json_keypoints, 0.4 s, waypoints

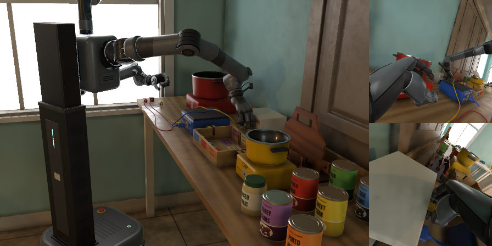R 440 -627 43, 11 -10 -99, -61 -79 1, 19, tips 11 31 123, 25 65 124, 6 67 124, -14 43 56. L 465 -76 142, -45 -81 -36, -65 58 -49, 24, tips 17 -19 123, 26 -74 125, 6 -44 75, -13 -40 66. Base. Camera -986 -1453 574, 73 61 -31, 65 -76 1
{"right": {"points": [427.4, -615.9, 161.8, 452.1, -612.2, 42.8, 428.6, -642.7, 43.3], "thumb": [11.4, 30.6, 122.5], "index": [25.1, 64.6, 124.2], "middle": [5.6, 66.7, 124.4], "ring": [-13.5, 42.7, 56.5]}, "left": {"points": [519.2, 22.2, 185.4, 450.9, -62.9, 130.8, 479.4, -88.3, 152.4], "thumb": [16.7, -18.6, 123.4], "index": [26.0, -73.8, 124.9], "middle": [5.6, -44.0, 74.9], "ring": [-13.1, -40.4, 66.4]}, "base": [0.0, 0.0, 0.000]}

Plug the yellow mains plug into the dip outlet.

{"right": {"points": [432.8, -611.4, 156.7, 458.6, -621.6, 39.3, 442.2, -638.0, 39.5], "thumb": [23.6, 75.9, 96.5], "index": [23.2, 38.6, 113.5], "middle": [5.6, 42.6, 112.6], "ring": [-13.4, 42.8, 56.4]}, "left": {"points": [522.3, 18.9, 183.4, 453.7, -66.0, 128.7, 482.5, -91.6, 150.3], "thumb": [16.4, -17.9, 123.4], "index": [26.0, -73.2, 124.9], "middle": [5.6, -44.0, 75.0], "ring": [-13.2, -40.4, 66.5]}}
